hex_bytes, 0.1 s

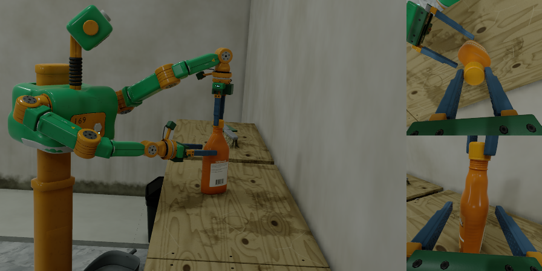R 38 448 1726, 83 10 55, 55 -1 -83, 80. L 74 348 1751, -1 100 -1, 33 1 94, 38. Camera 1446, 1 22 97, 100 -6 0

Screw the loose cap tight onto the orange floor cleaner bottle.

7FB8018008008008001337FA7FE80180080080098F
